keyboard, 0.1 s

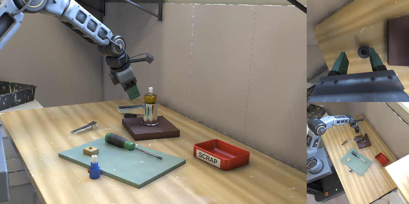R -70 296 1312, 33 87 36, 35 24 -91, 57. Camera 1244, 1 25 97, 100 -2 0

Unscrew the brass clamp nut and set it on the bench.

> d1 r13 s2 i2 e9 j5
